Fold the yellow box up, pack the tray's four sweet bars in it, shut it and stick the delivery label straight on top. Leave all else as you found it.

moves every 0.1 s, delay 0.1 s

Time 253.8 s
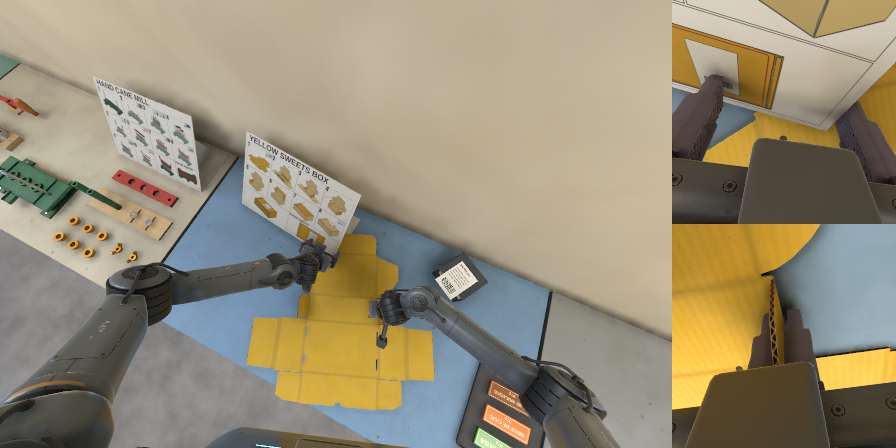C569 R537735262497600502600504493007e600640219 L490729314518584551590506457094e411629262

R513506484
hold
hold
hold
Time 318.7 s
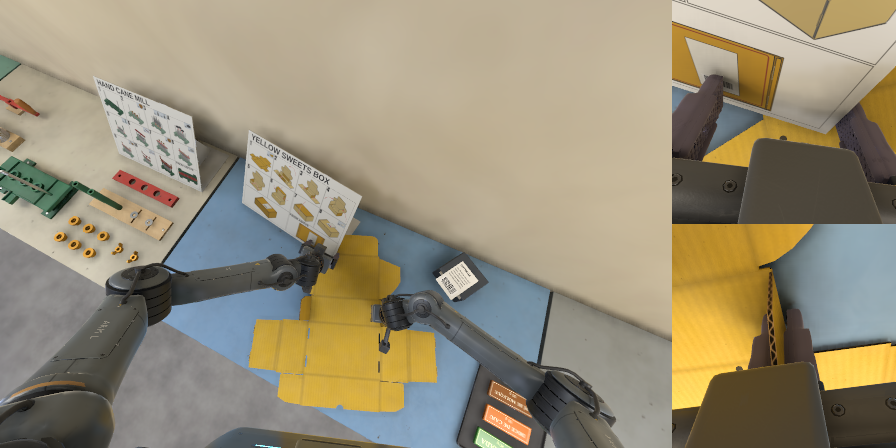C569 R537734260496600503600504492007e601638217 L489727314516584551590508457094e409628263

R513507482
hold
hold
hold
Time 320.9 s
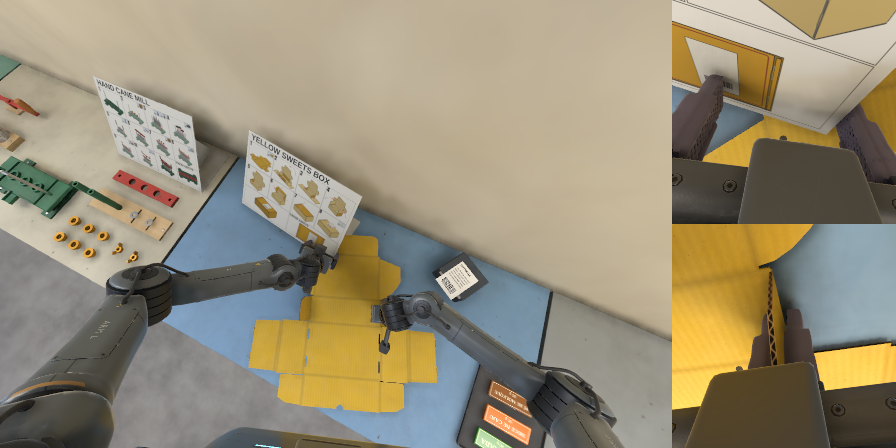C569 R538735259497600503600504493007e603639217 L490728313516584551590509458094e411630262

hold
hold
hold
hold
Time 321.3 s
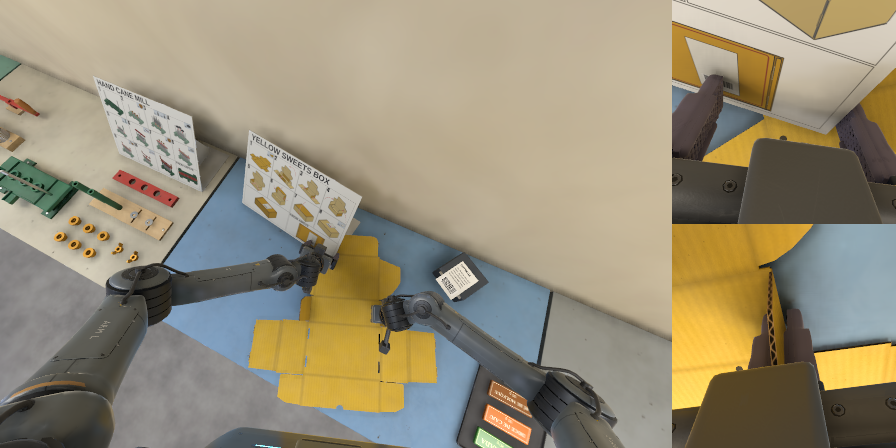C569 R538735259496600503600504493007e603639217 L490728313516584551590509458094e411630262

hold
hold
hold
hold
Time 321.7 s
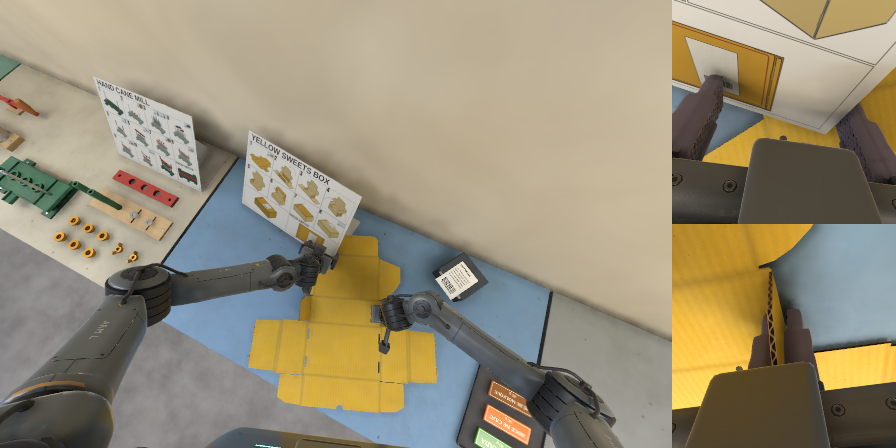C569 R538735259497600502600503493007e603639217 L490728313517584551590508458094e410630262

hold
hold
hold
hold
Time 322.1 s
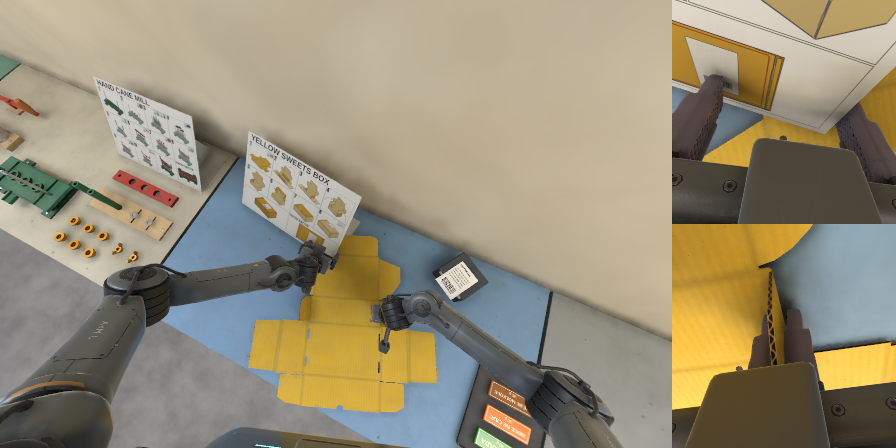C569 R538735259497600502600503493007e602639217 L490728313518584551590507458094e410629262

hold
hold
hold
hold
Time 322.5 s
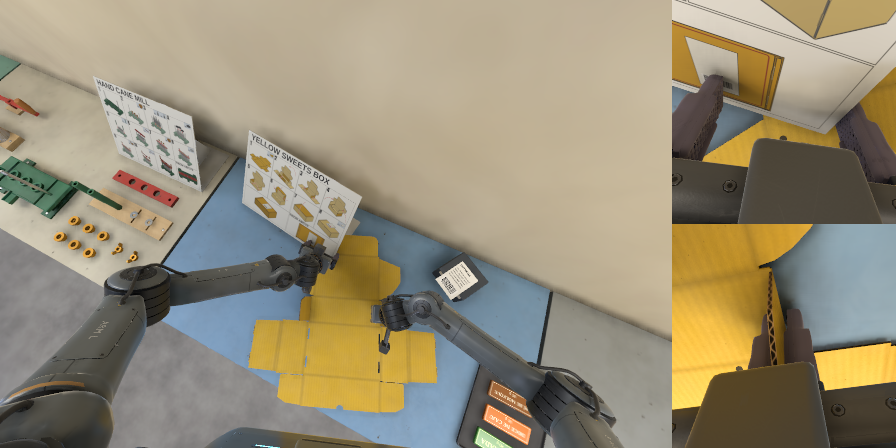C569 R539735259497600503600504493007e603639217 L490728313517584551590507458094e410630262

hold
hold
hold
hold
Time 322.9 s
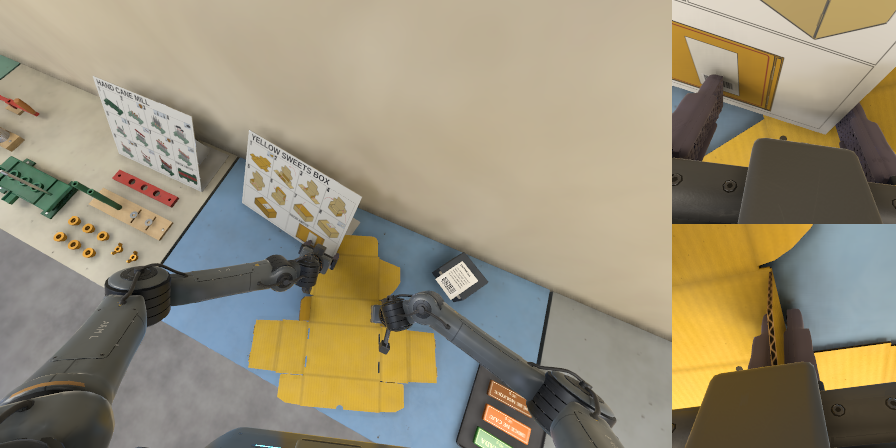C569 R539735259497600502600504493007e603639217 L490728313517584551590508458094e410630262

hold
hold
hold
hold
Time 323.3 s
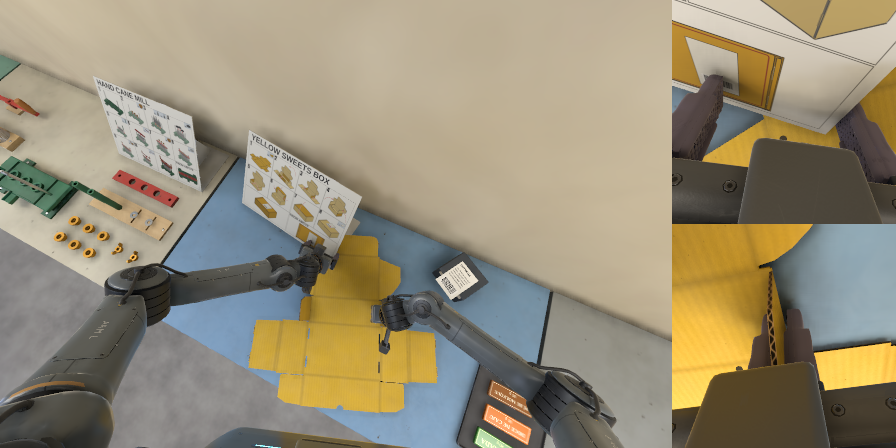C569 R539735259497600502600504493007e603639217 L490728313517584551590508458094e410630262

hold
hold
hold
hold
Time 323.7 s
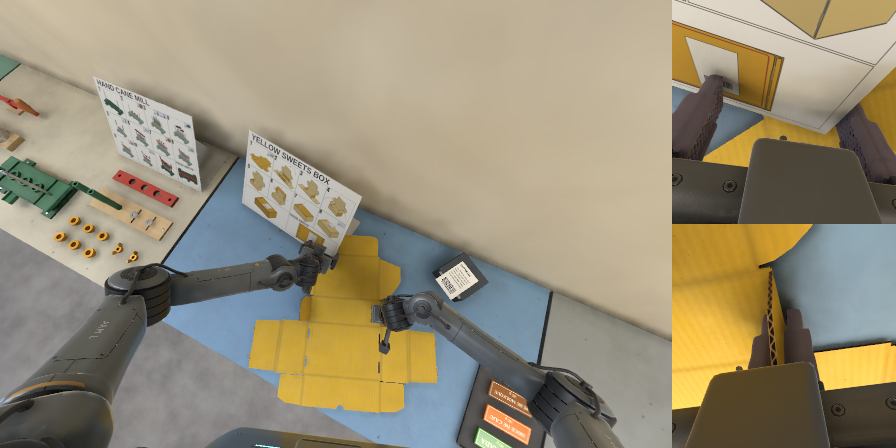C569 R539735259497600503600504493007e603639217 L490728313517584551590508458094e410630262

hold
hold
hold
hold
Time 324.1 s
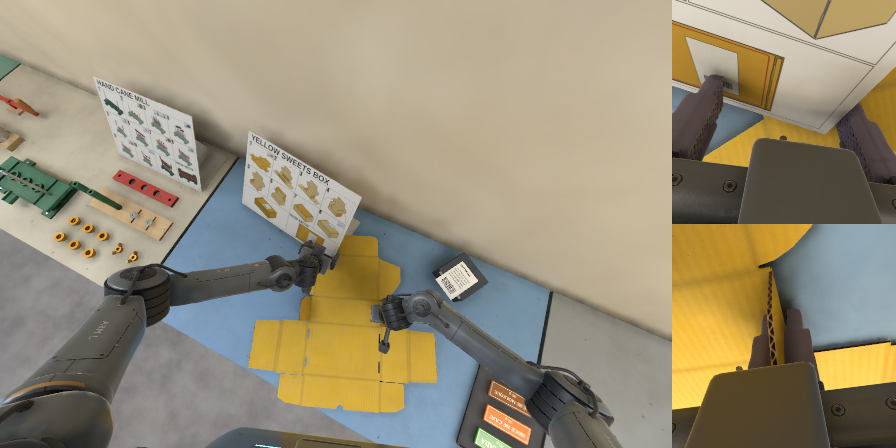C569 R539735259497600502600503493007e602639217 L490728313517584551590507458094e410630262

R513508482
hold
R501501499499500500500 L502500499500500500500
L502501500500500499500
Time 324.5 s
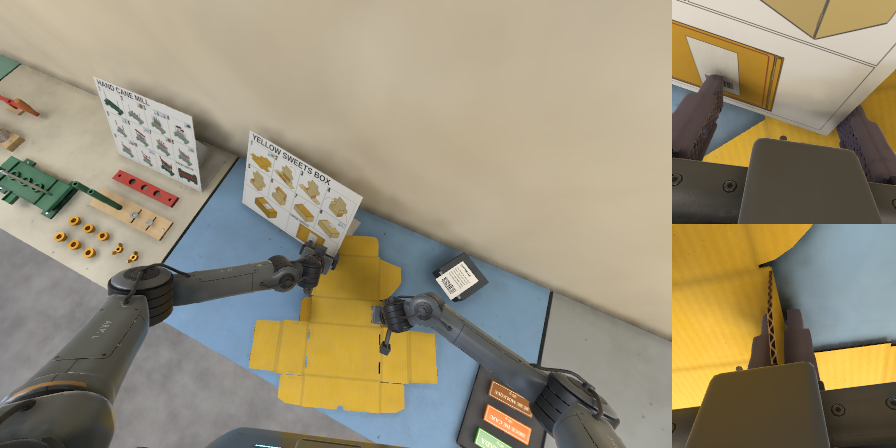C569 R538734259497600502600504492007e602637216 L489727313515584552590510458094e410629263

hold
hold
hold
hold
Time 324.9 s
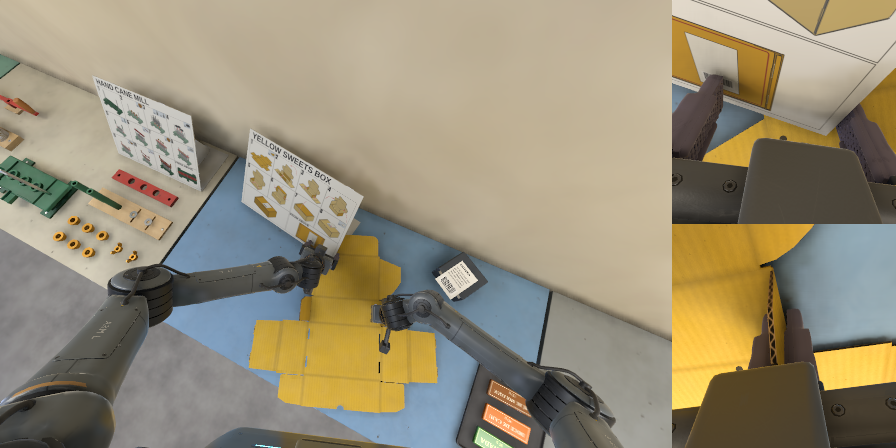C569 R539735259496600502600504493006e603639217 L490728312514584553591510459094e411630262

R500501501
hold
hold
hold
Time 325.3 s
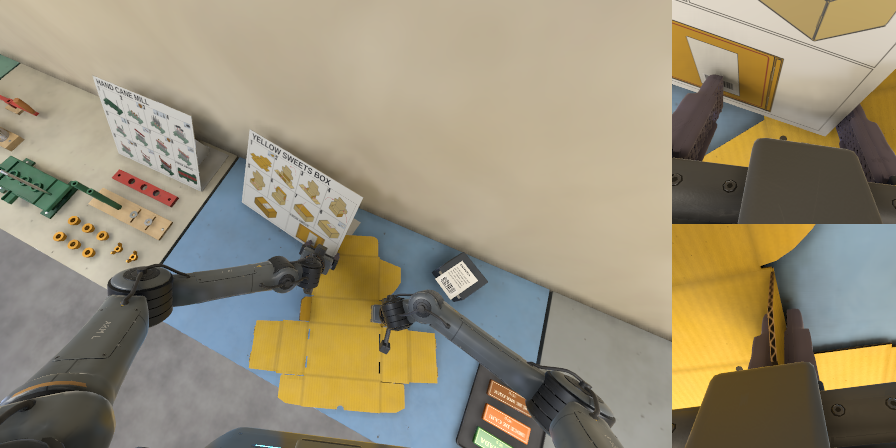C569 R539735259497600502600504493007e603639217 L490728312514584553591510459094e411630262

hold
hold
hold
hold
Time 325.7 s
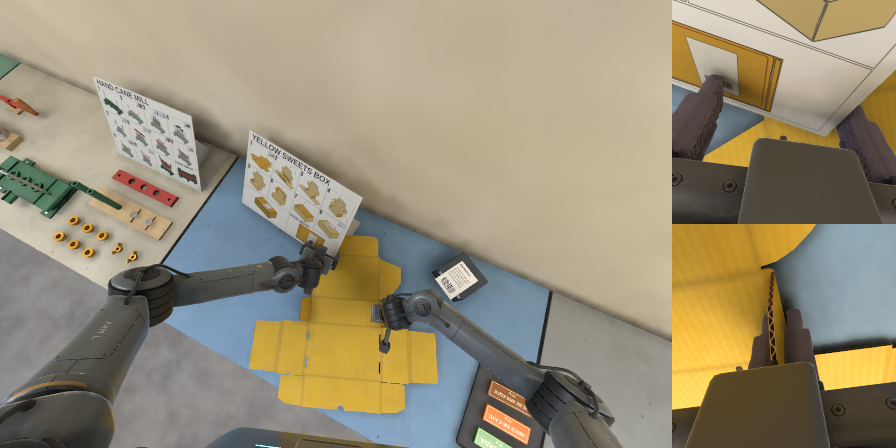C569 R539735259497600502600503493007e602639217 L490728312514584552591510459094e411630262

hold
hold
hold
hold
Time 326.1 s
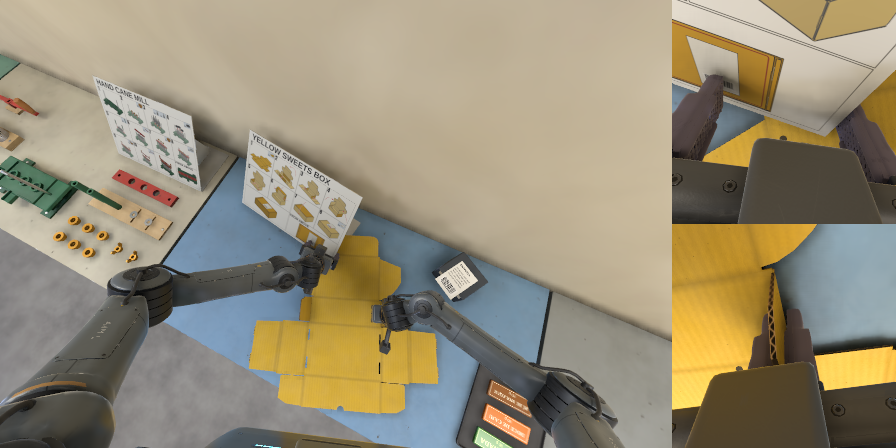C569 R539734259496600503600504493007e603639217 L490728312514584552591510459094e411630262

hold
hold
hold
hold
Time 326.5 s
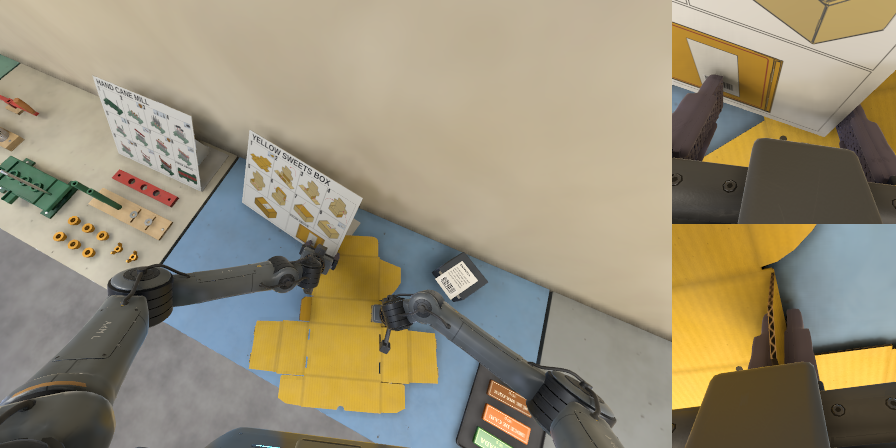C569 R539735259497600503600503493007e603639217 L490728312514584552591510459094e411630262

hold
hold
R500501499
hold
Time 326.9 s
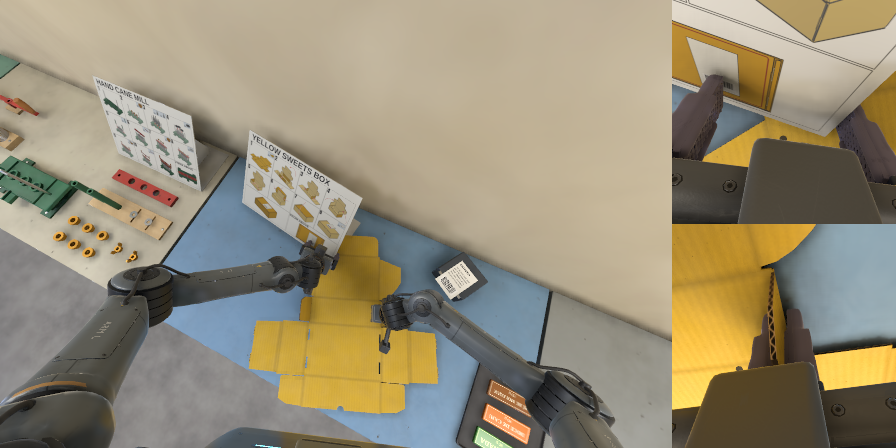C569 R539735259497600502600503493007e602639217 L490728312514584552591510459094e411630262

hold
hold
hold
hold
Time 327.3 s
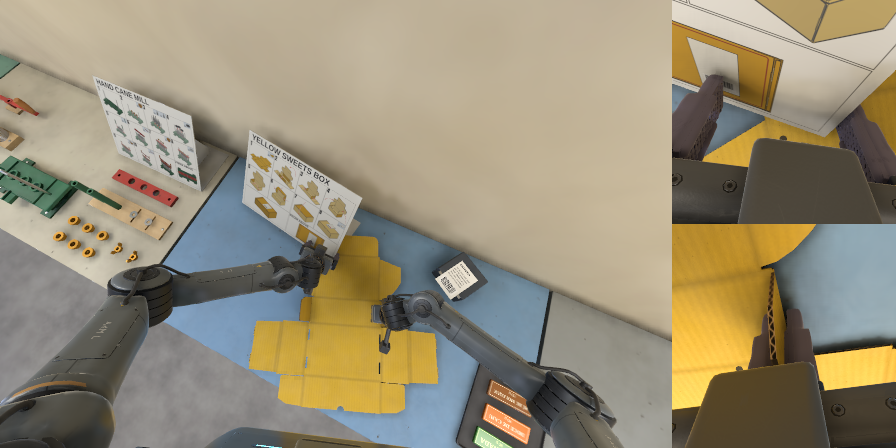C569 R539735259497600502600503493007e603639217 L490728312514584553591510460094e411630262

hold
hold
hold
hold
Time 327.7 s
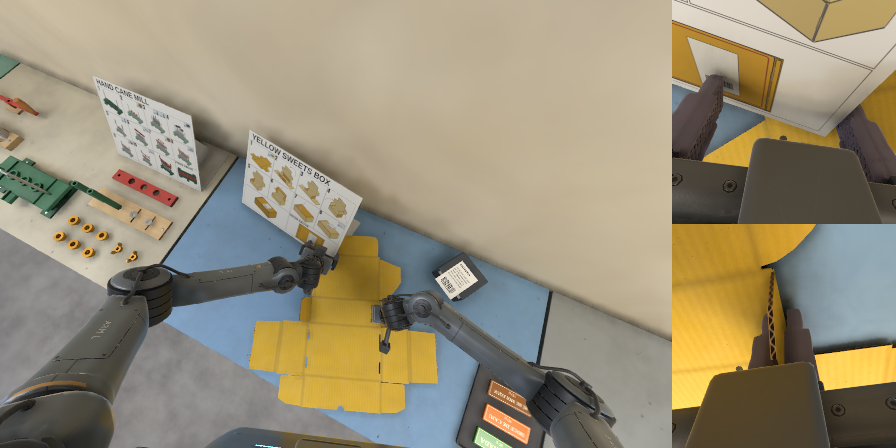C569 R539735259497600502600503494007e603639217 L490728312514584553591510459094e411630262

hold
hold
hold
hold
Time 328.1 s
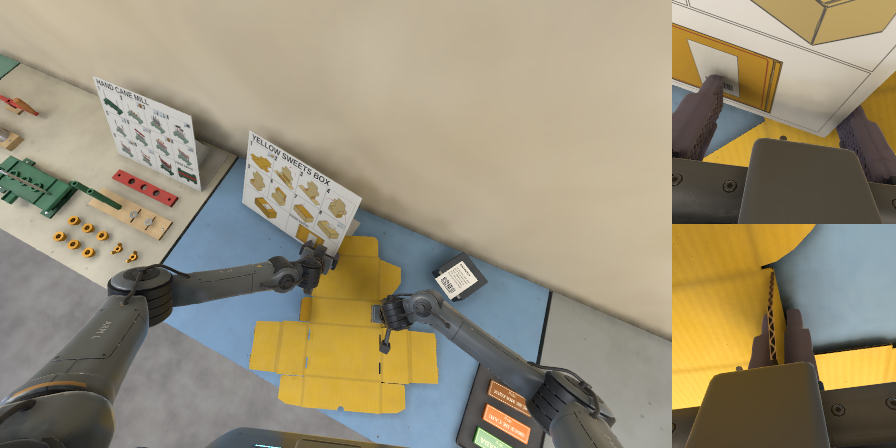C569 R539735259497600502600503493007e603639217 L490728312514584553591510459094e411630262

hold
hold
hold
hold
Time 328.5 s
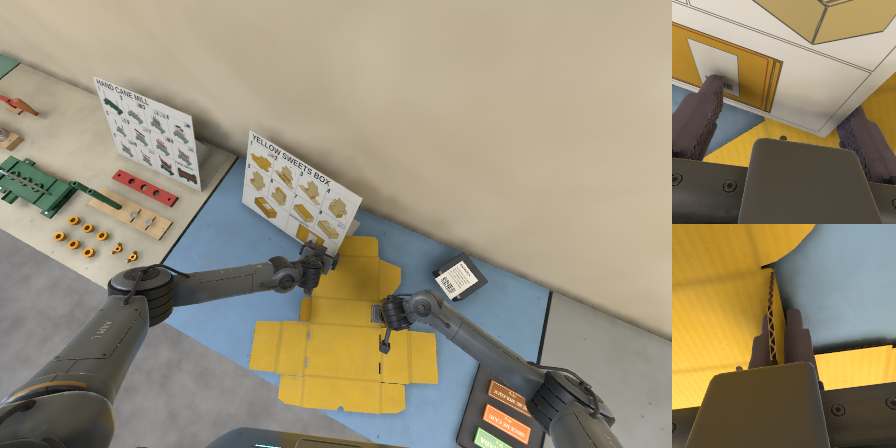C569 R539735259497600502600503494006e602639217 L490728312514584553591510460094e411630262

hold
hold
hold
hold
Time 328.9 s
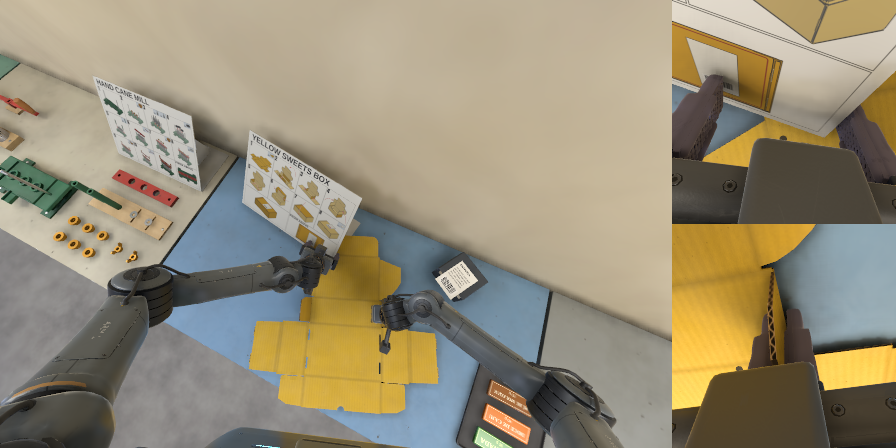C569 R539735259497600502600503494006e603639217 L490728312514584552591510460094e411630262

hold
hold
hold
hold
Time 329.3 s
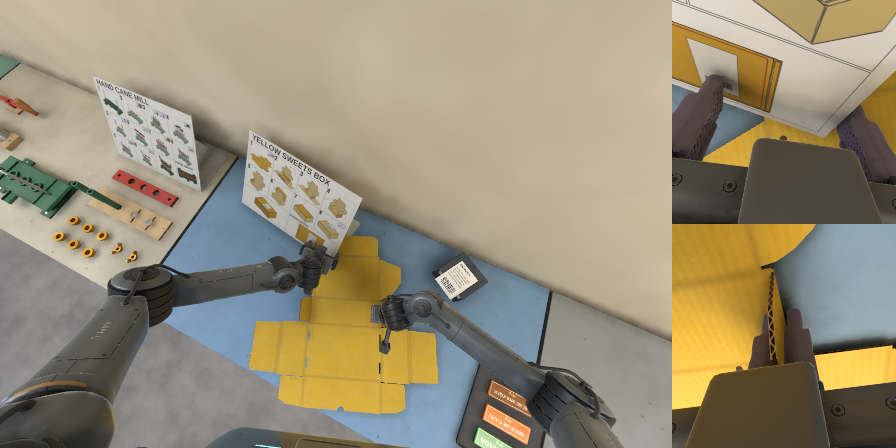C569 R539735259497600502600503494007e603639217 L490728312514584553591510460094e411630262

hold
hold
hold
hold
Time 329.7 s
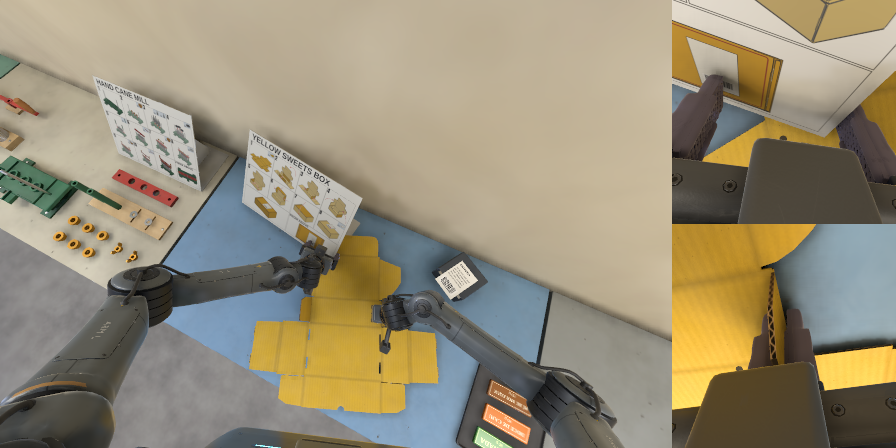C569 R539735259496600503600504494007e603639217 L490728312514584553591510460094e411630262

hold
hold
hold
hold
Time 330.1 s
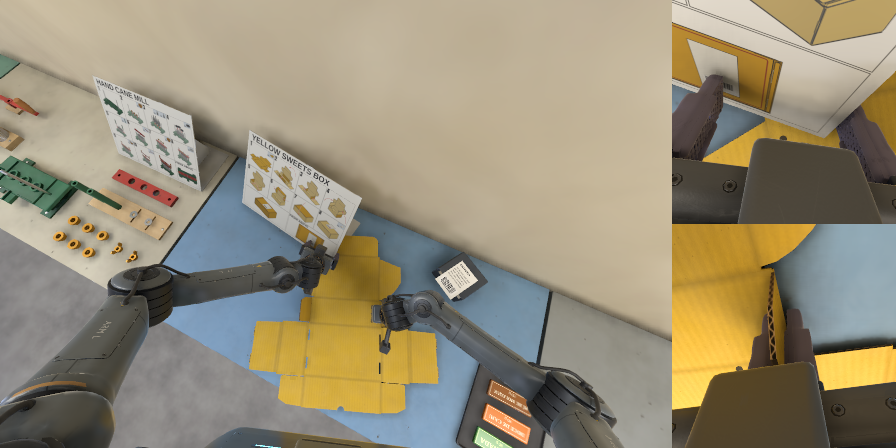C569 R539734259497600502600503494006e603639217 L490728312514584552591510460094e411630262

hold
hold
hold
R501501499 L501502502
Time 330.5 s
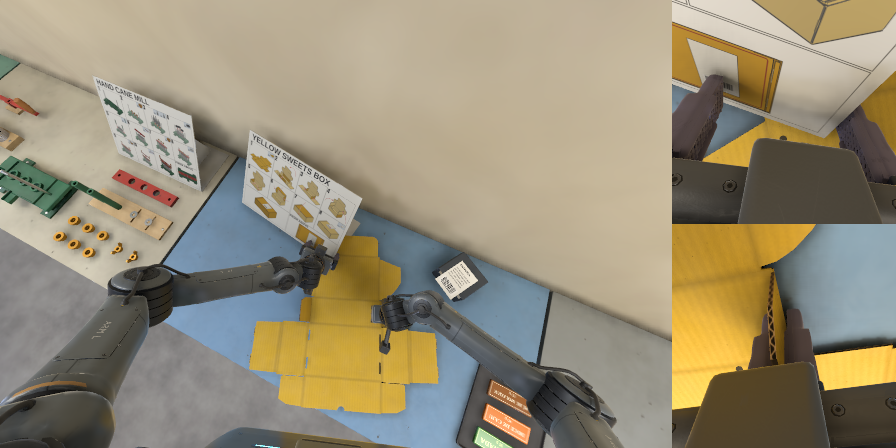C569 R539735259497600502600503494007e603639217 L490728312514584553591511460094e411630262

R501501498 L499503503
R502502497 L498504504
R502502497 L497505505
R504503496 L497505505
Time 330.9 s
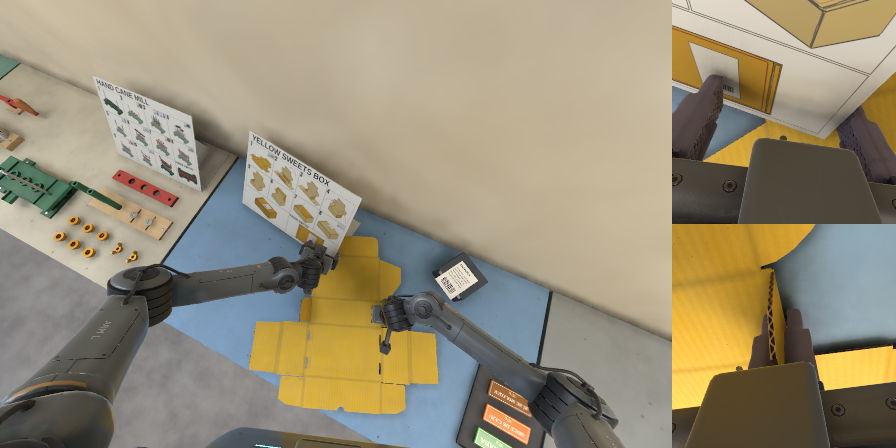C569 R539735258496600502600504494007e603639216 L490728312514584553591510459094e411630262

R504503494 L496505506
R505503493 L495505507
R506504493 L494505508
R507504492 L493506509
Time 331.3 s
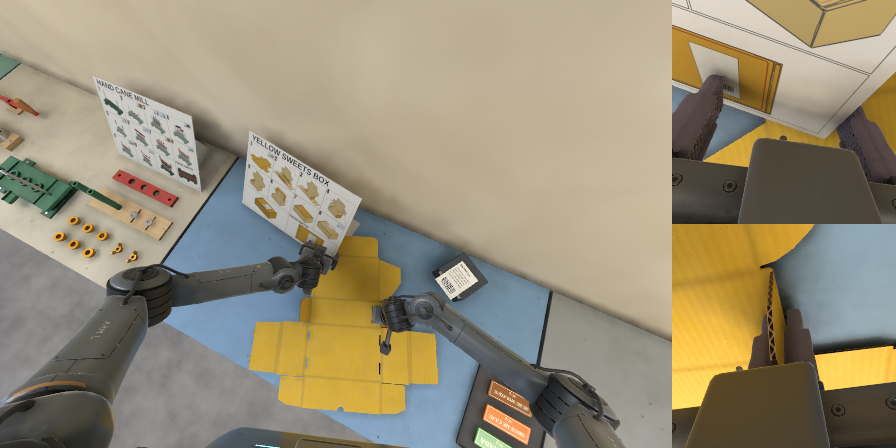C569 R539735258495600503600505493007e604639216 L490728312514584553591511459094e411630262

R508503491 L493506510
R508504490 L493506510
hold
hold
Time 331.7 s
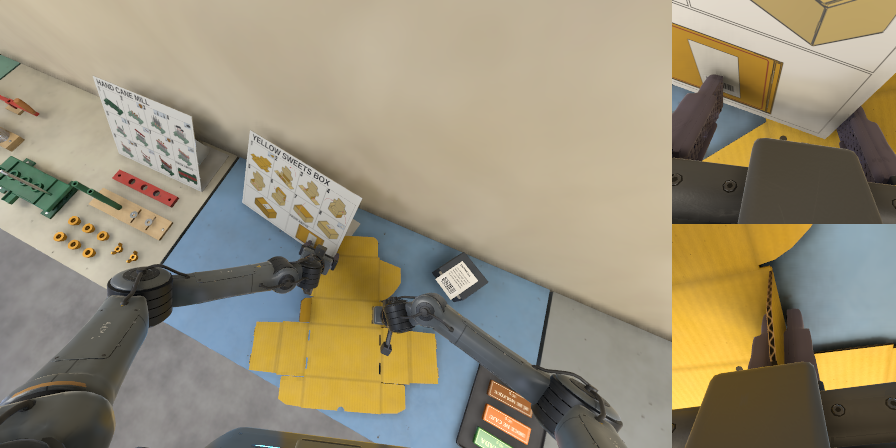C569 R539734258494600504600506493007e604638216 L489728312513584553591511460094e411630262

hold
L493505511
hold
hold
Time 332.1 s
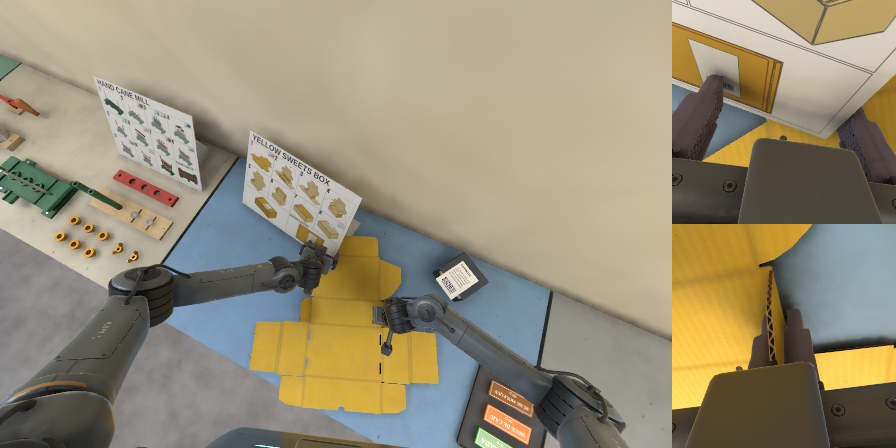C569 R539734258494600504600506493007e605638215 L489728312513584553591512460094e412630262

hold
hold
hold
hold
